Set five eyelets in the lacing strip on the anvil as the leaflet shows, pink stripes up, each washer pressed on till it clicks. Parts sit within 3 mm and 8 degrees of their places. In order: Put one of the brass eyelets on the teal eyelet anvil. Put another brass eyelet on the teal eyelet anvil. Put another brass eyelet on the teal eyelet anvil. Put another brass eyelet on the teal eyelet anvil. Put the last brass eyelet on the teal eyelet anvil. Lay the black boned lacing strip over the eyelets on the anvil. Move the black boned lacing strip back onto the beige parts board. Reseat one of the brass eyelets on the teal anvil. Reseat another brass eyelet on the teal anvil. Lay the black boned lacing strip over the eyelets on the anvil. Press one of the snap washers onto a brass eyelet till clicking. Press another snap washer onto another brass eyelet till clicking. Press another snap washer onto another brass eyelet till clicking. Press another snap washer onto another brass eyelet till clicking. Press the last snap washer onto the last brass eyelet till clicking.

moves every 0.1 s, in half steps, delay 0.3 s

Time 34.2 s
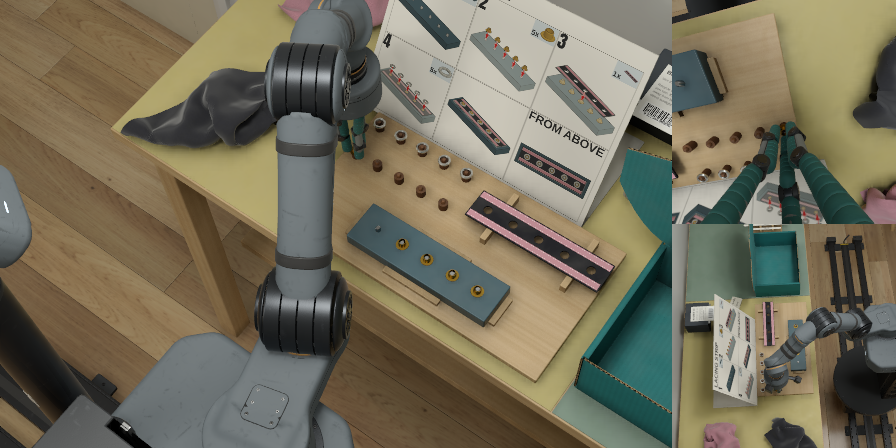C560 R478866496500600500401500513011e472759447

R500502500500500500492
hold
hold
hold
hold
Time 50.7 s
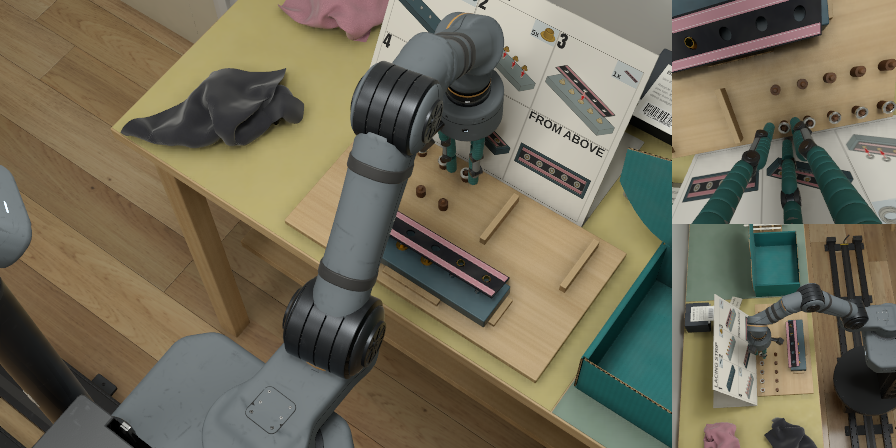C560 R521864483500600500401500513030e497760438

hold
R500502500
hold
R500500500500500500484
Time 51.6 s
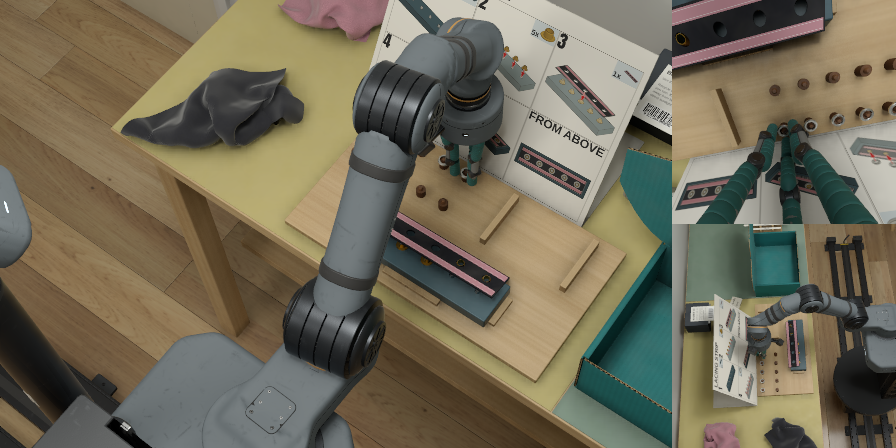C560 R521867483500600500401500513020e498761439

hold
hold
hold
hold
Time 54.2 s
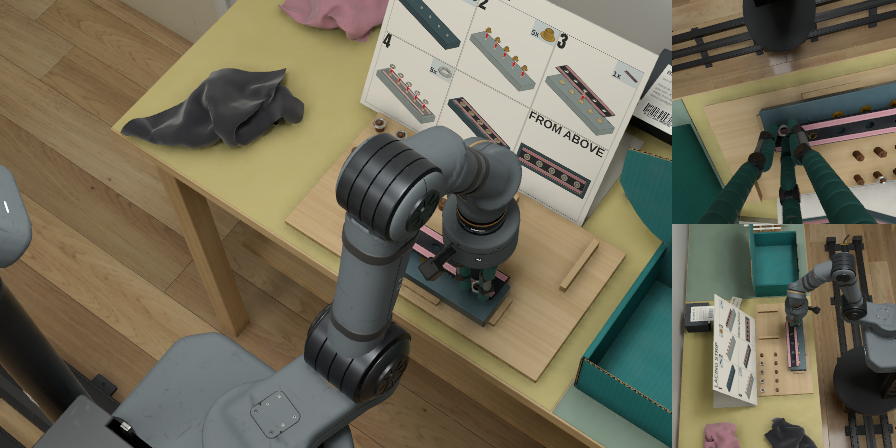C560 R522861431500600500401500513019e495744401

R500480524
R500482555
R499494583
R500500600
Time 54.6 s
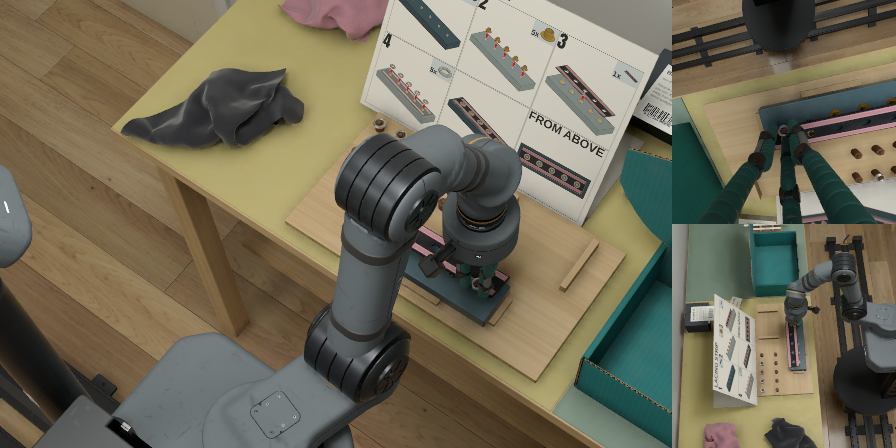C560 R522858435500600500401500513019e494744401

R499502605
R499500603
R499500603
R499500603
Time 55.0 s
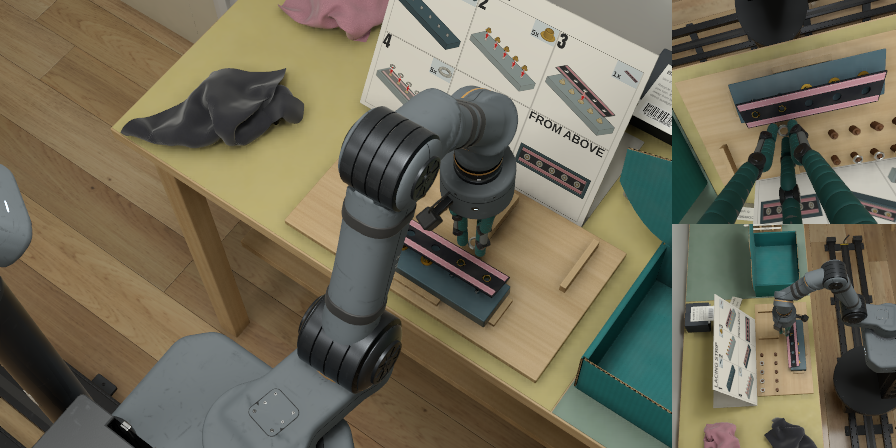C560 R522858456500600499401500513019e496748415

R500502600
R499512583
R499524559
R502528530
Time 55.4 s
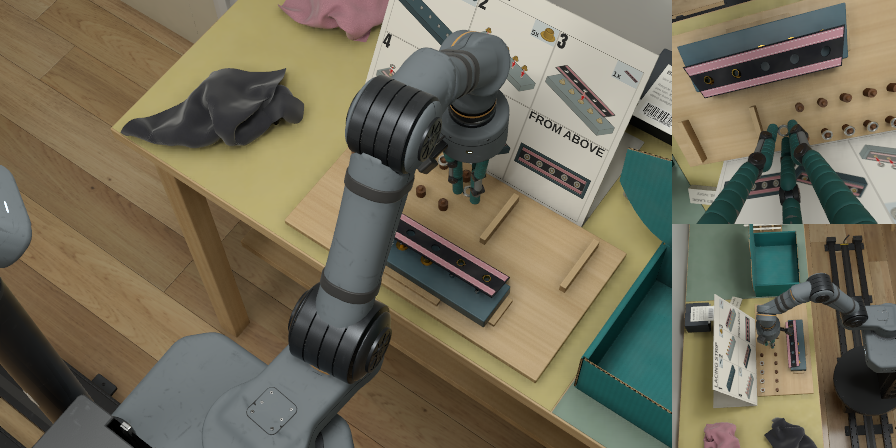C560 R521858475500600499401500513019e497755431

R502528510
R502524499
R501518497502500499510
R499510498
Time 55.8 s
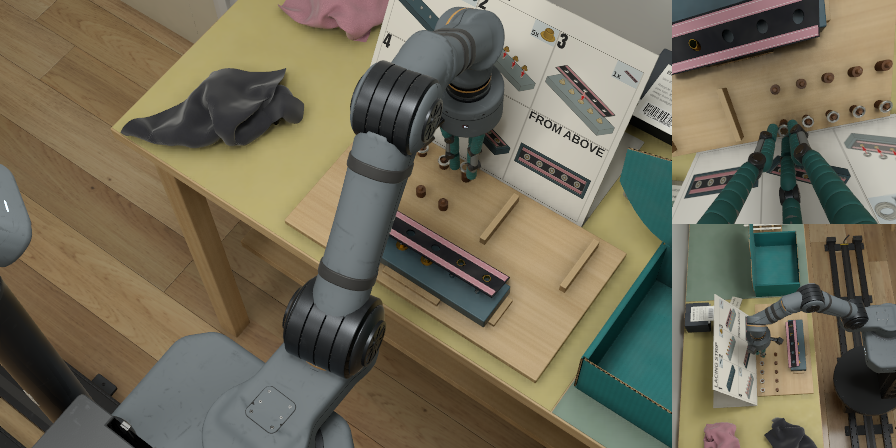C560 R521864484500600500401500513019e498761438

hold
hold
R500500500
hold
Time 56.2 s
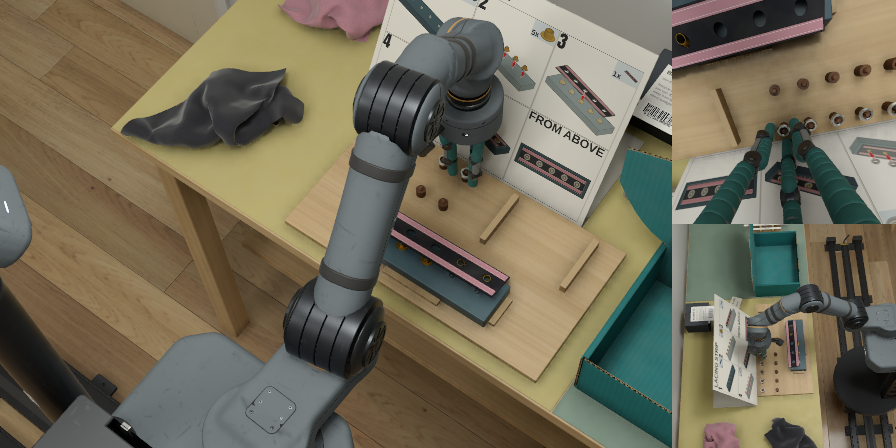C560 R521867483500600500401500513030e498761438

hold
R500482500
R498464496498500501540
R493458479497500503540
R486462458493500505540
R478476433489500509540
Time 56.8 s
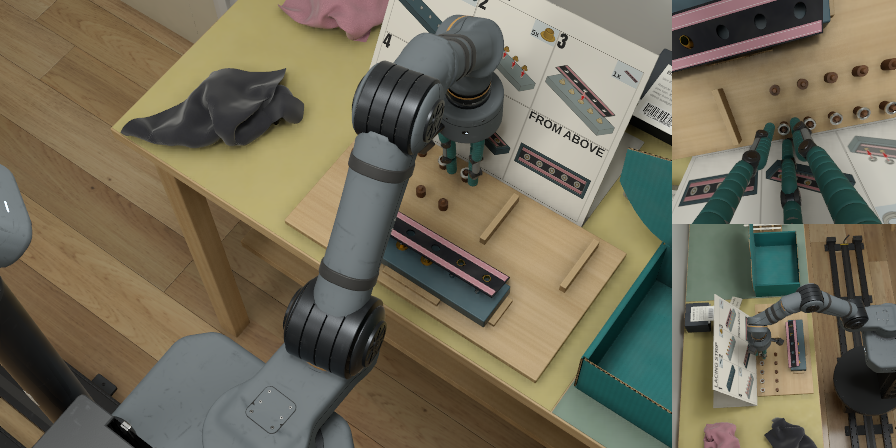C560 R521862483500600500401500513034e497760437

R467492414486500513540
R465500404484500513532
R465500404484500513500
R468500409486500513500
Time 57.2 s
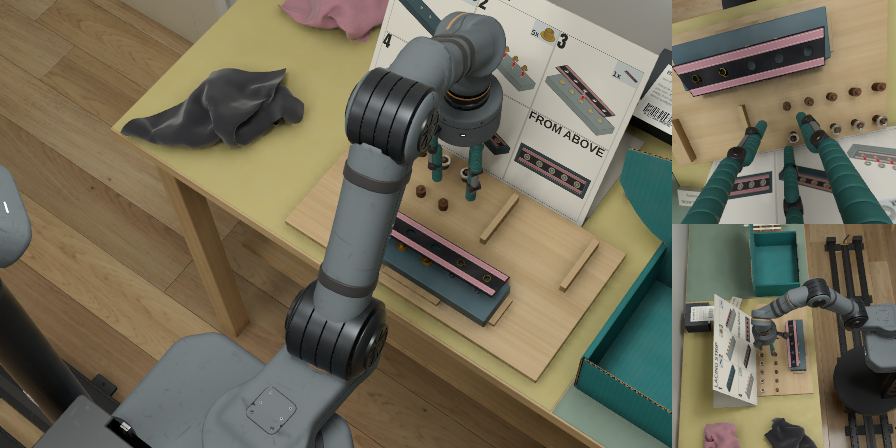C560 R515857467493599492401494513067e496754430

R470504421488500512500
R479510446491498508500
R489514470493500505500
R495510489494500502500
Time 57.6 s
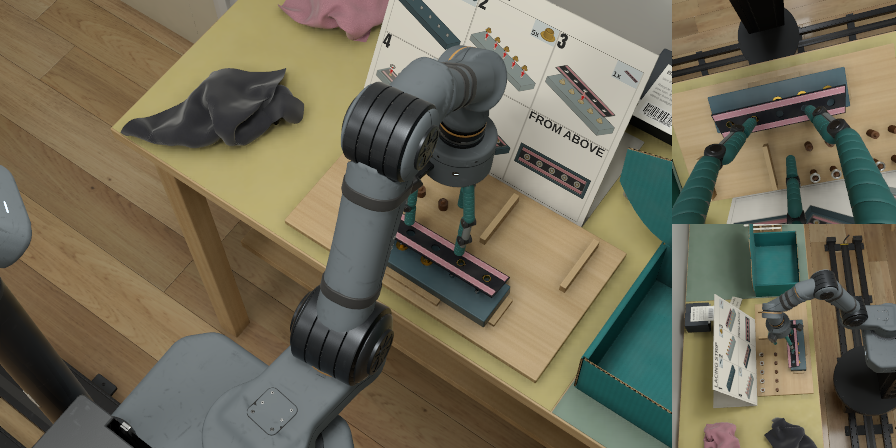C560 R509858449485598484402487513086e495750421

hold
hold
hold
hold
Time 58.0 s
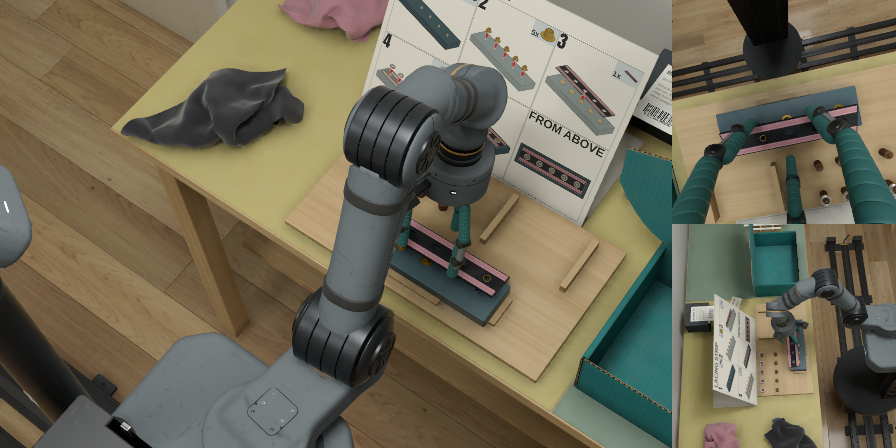C560 R508859447484597481402486513086e496750422

R498510501492500506500
R497518499486498508500
R498522501489498505500
R497518497
hold
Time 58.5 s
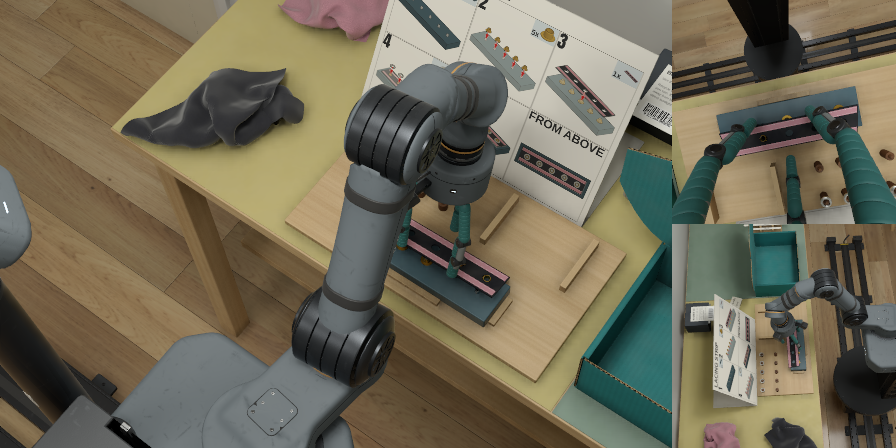C560 R508861447482596477402484514086e498753426

R499502498
R502500499500500500500
hold
R500500500
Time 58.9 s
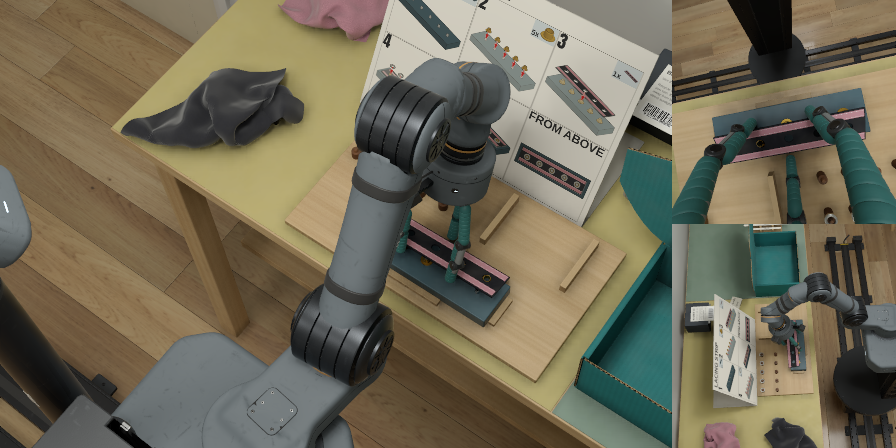C560 R507864446481595474402484514086e499755428

R500500500500500500476
hold
hold
hold
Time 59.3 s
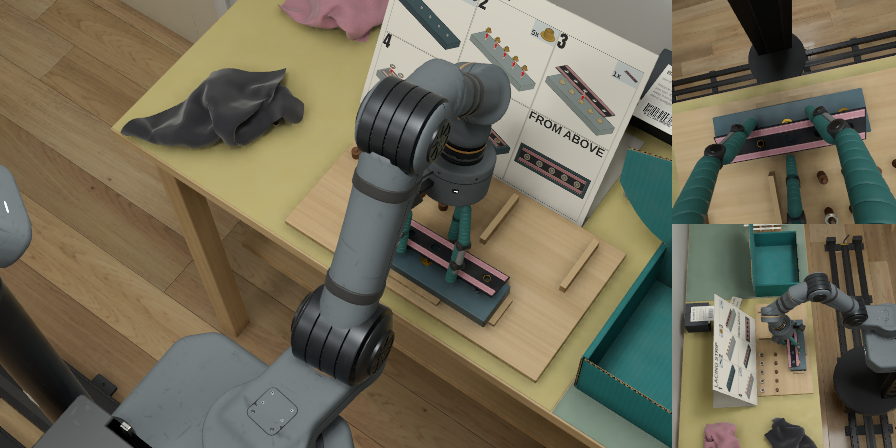C560 R507864446481595474402484514085e499755428

hold
hold
hold
hold
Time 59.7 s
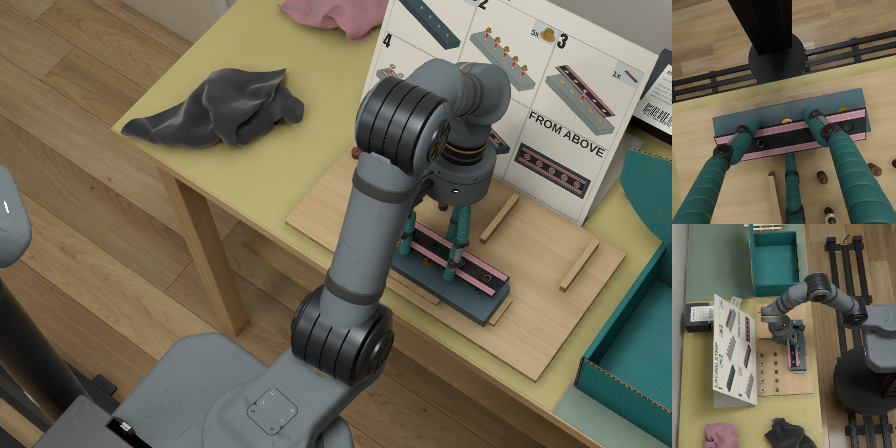C560 R508864446481595474402484514074e499755428

hold
hold
hold
hold
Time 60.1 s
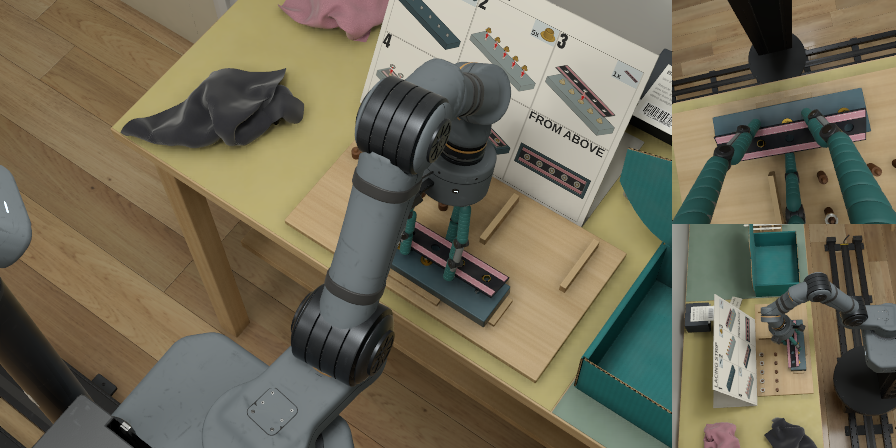C560 R508864446481595474402484514073e499755428

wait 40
R500500500506500498500
R500498500510500493500
R499496498513500490500
R497496499516500487500
R497496499520500485500
R497494499520500485500
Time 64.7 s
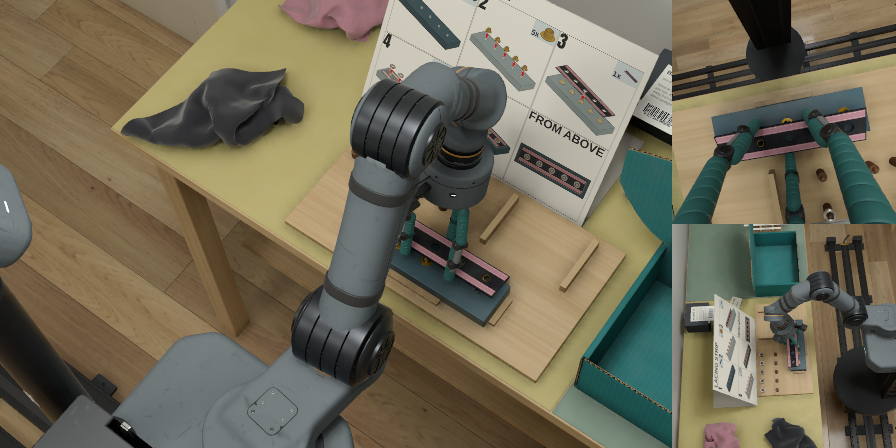C560 R507863446485597480402487513073e497752424

R499494498520500485500
R499494498520500485500
R500492500
R500490500504500498500
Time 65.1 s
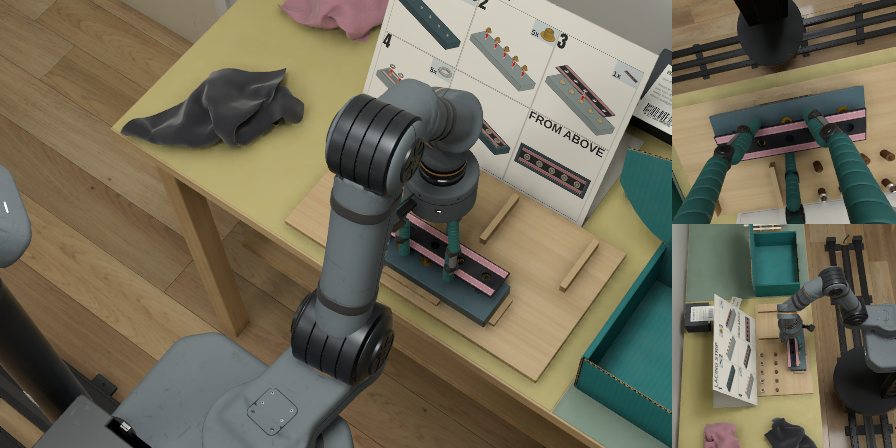C560 R507862446496600495401497512073e490746414

R501492502
R500496500
hold
hold
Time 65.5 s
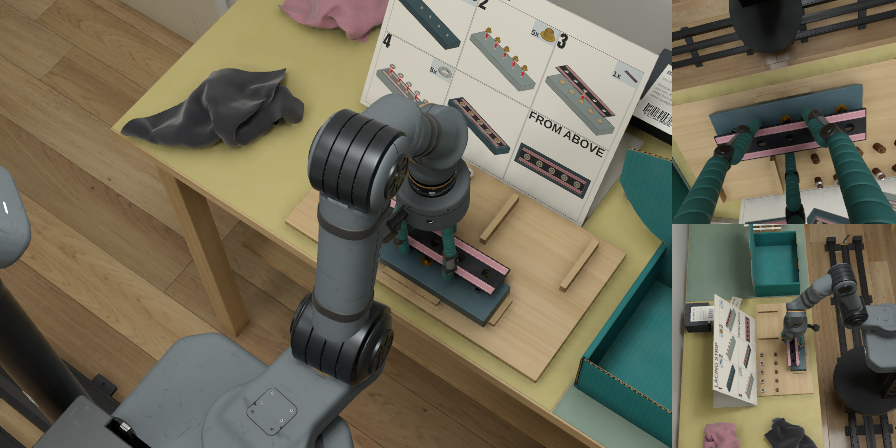C560 R507861446500600500401500512073e487744410

hold
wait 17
R520500502
R543498503
R570498505
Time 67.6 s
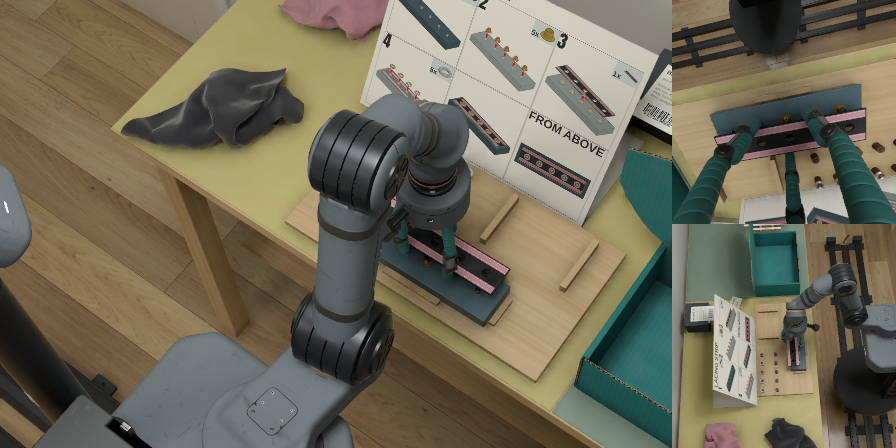C560 R507861446500600500401500512073e487744410

R590500507
R601500507
R603498508
R599500507501502497500
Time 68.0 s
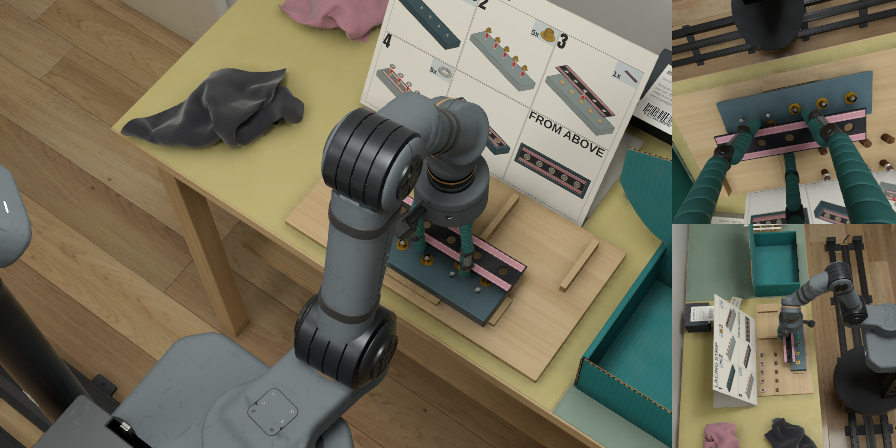C560 R521860447499600500401499512073e496747412

R590506507
R559522505
R528534503
R507530501
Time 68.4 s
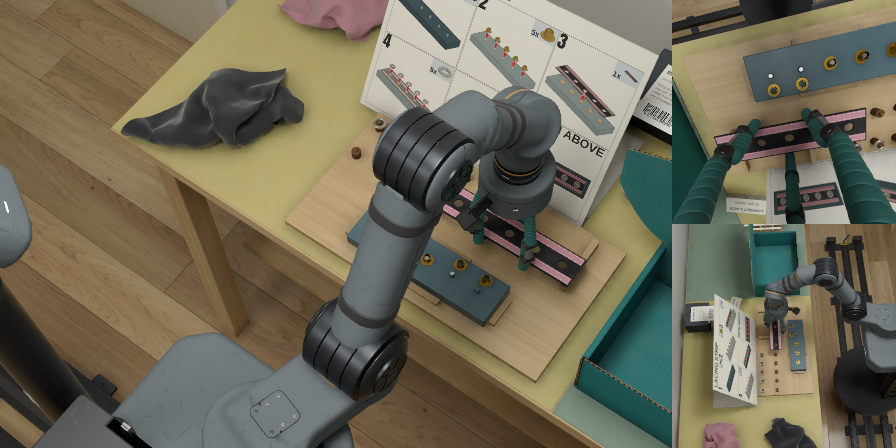C560 R542861449499600500401499512073e509753414

R500520500
R500510500
hold
hold
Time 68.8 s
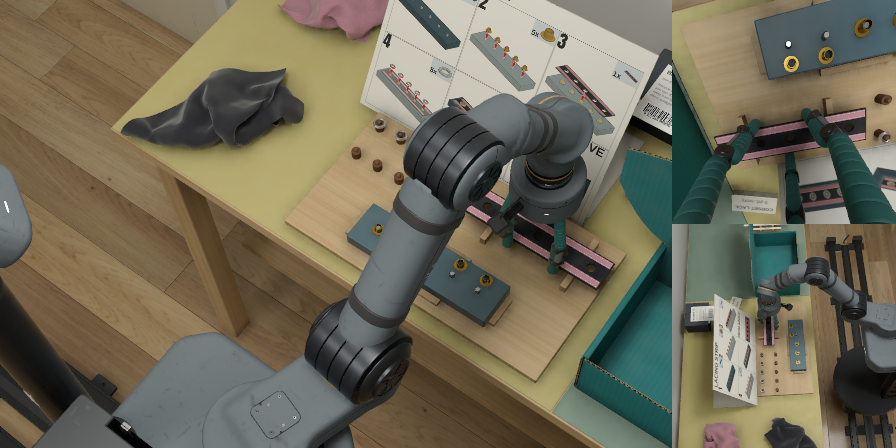C560 R545866449500600500401500512073e513756417

R500502500500500500515
hold
hold
hold
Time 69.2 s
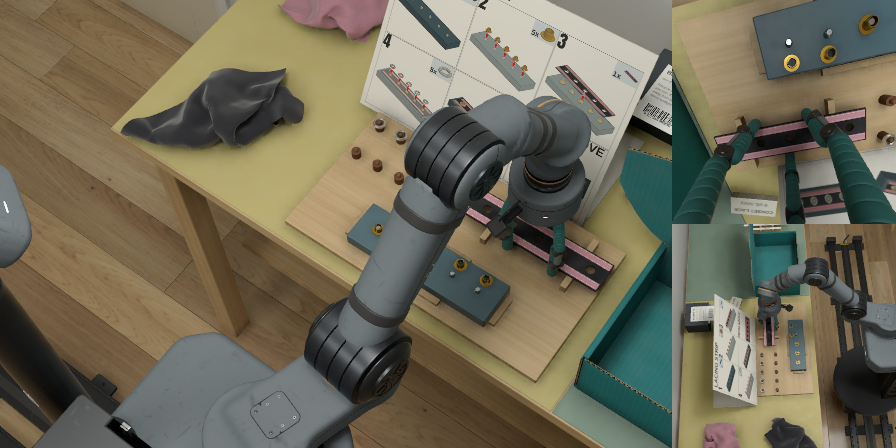C560 R545867449500600500401500513074e513756417

hold
hold
R500498500
R500490500
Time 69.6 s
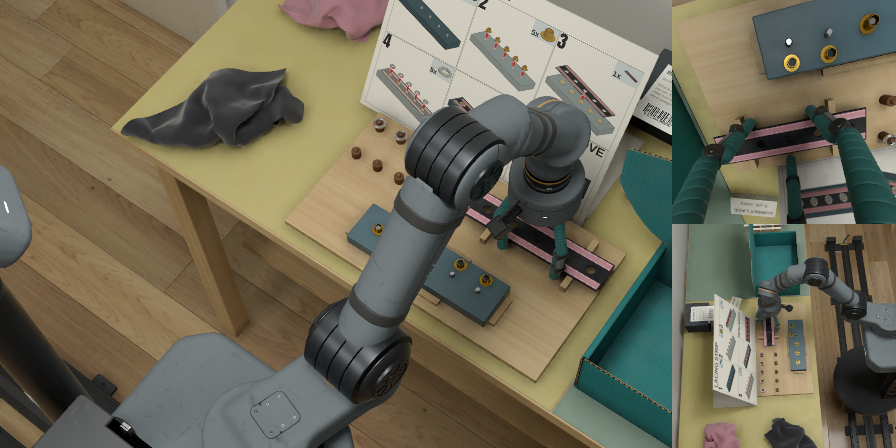C560 R545867449500600500401500512088e513756417

R498480501
R497470497
R491464493
R466470477
R442482462500500500460
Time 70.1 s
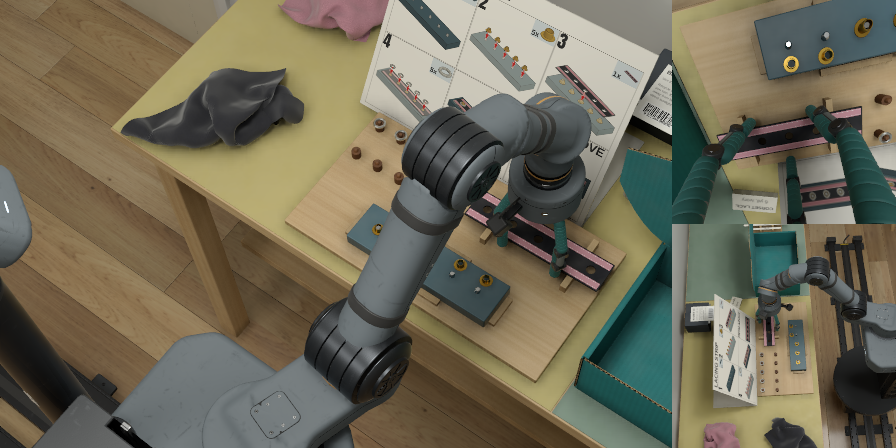C560 R545863449500600500401500512088e511754415

R428492450500500500460
R426498449499500503460
R441504460499500503460
R463506475498500501460
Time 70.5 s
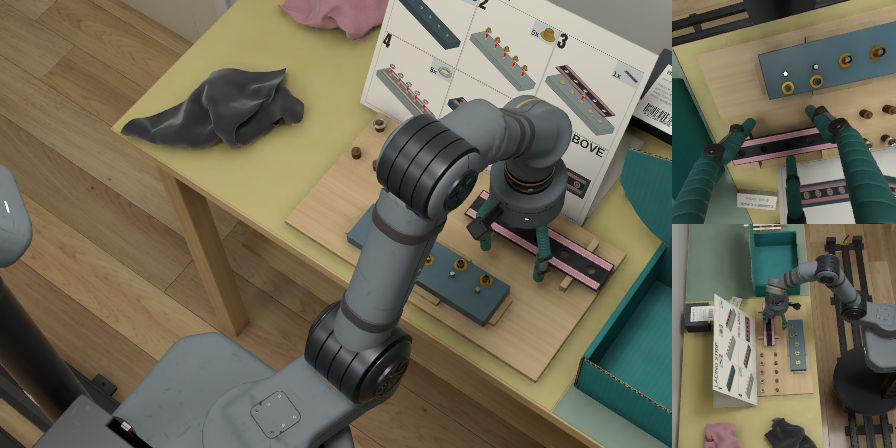C560 R533859440501600501401501513078e502748408

R482506488498500501466
R494504496
hold
R500502500
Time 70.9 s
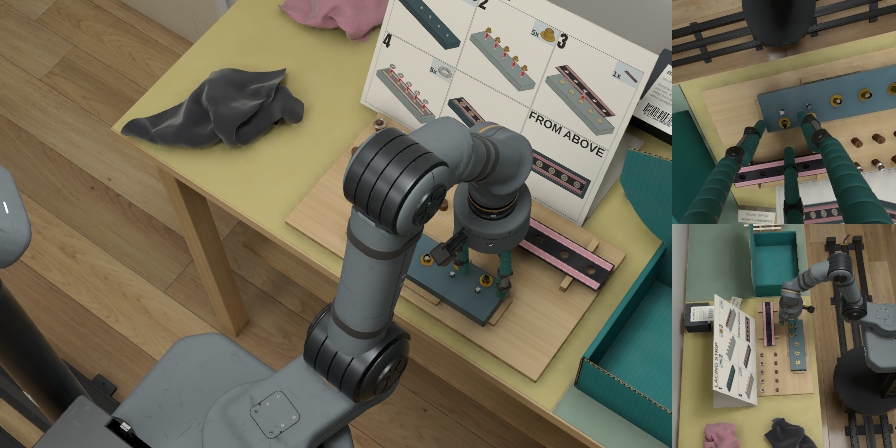C560 R526860435501600500401501512048e497745403

hold
hold
hold
R500508500500500500492
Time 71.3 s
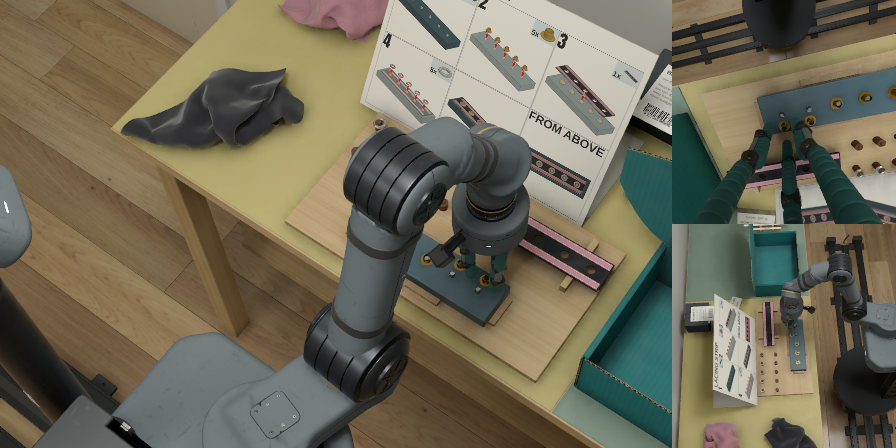C560 R526860435500600500401500513032e497745404

R500516500
R500520500
R500516500
R500508500
hold
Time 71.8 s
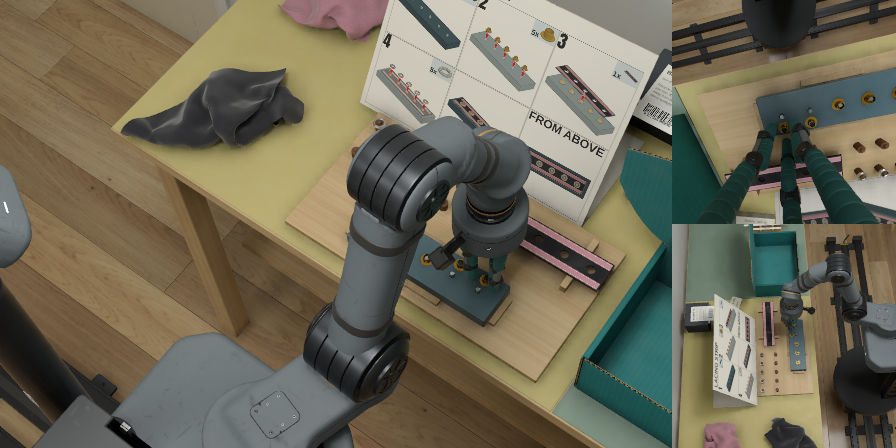C560 R526863435500600500401500513024e498746405

R500500500
R500500500500500500483
hold
hold
R500502500
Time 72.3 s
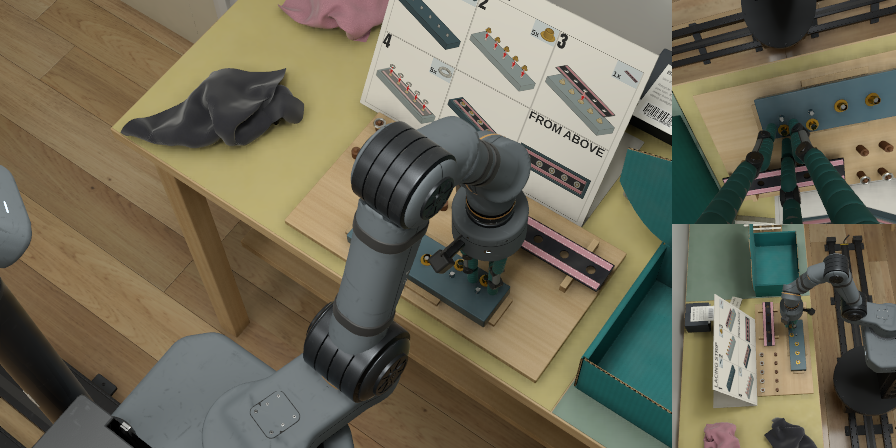C560 R525864435500600500401500513022e499746406

hold
hold
hold
hold
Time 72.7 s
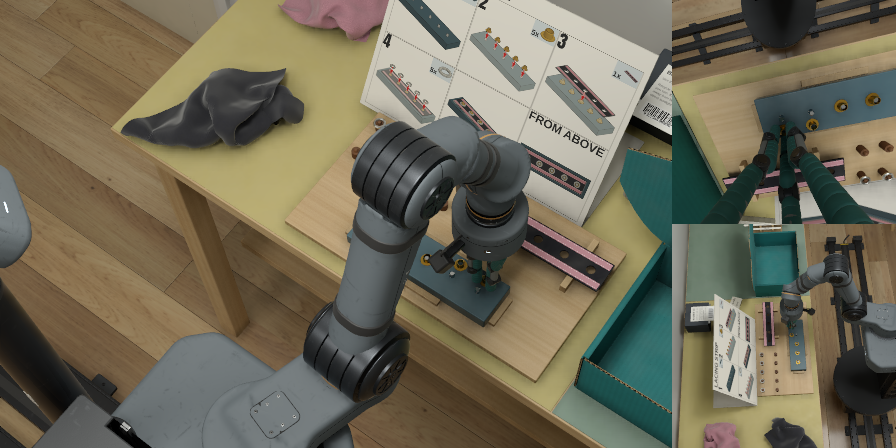C560 R525864435500600500401500513011e499746406

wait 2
R500494500
R497486499
R493478494
R490478487
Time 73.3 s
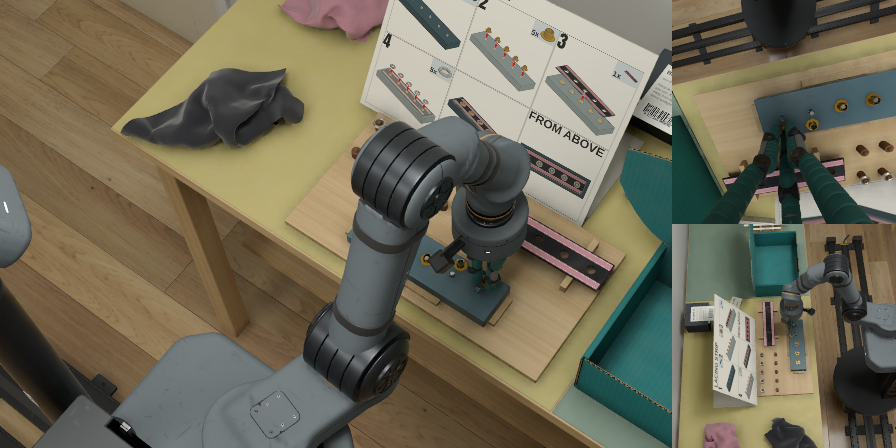C560 R525864435500600500401500513011e499746406

R485490480
R484502478
R490506487
R496504495
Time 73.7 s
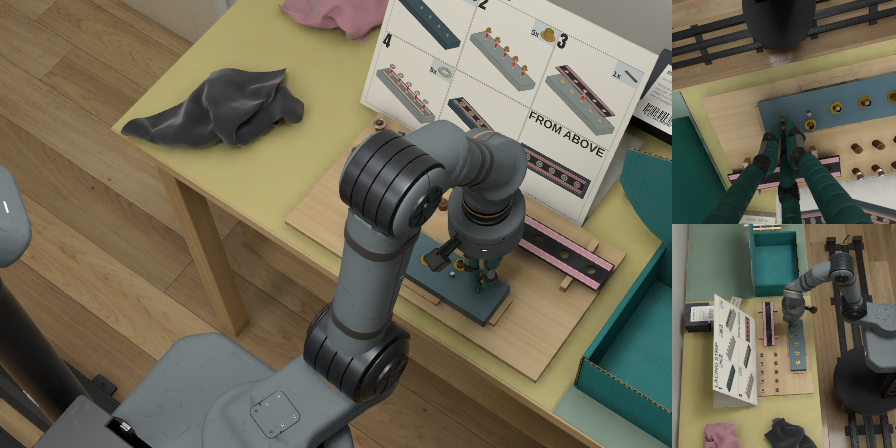C560 R523860432501600500401501513011e495744402

R500504500
hold
hold
hold
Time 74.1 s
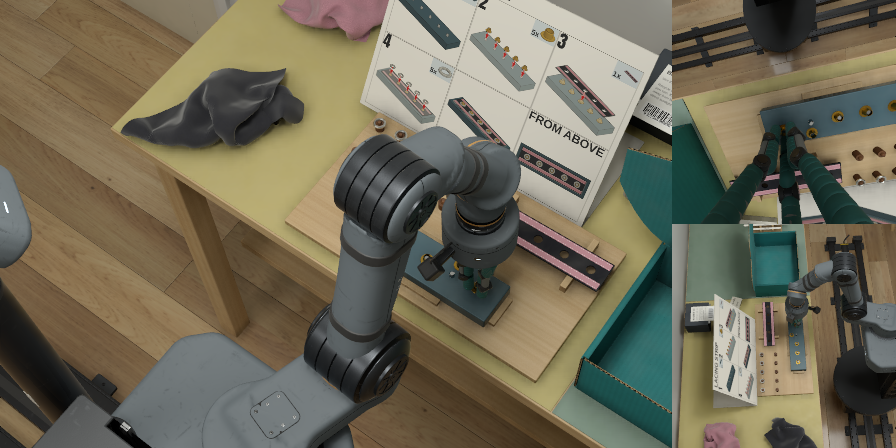C560 R522861431500600500401500513011e495744401

R500506500
R500512500
R500514500
R500514500500500500515
hold
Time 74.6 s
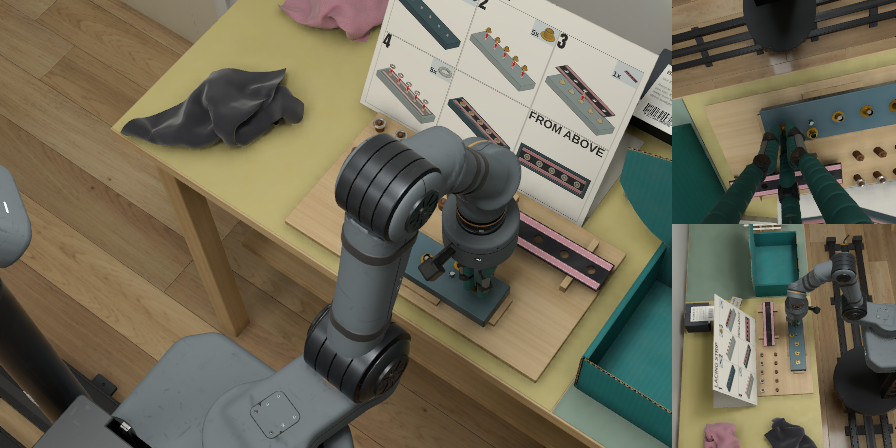C560 R522862431500600500401500513011e496744402

hold
R500500500
hold
hold
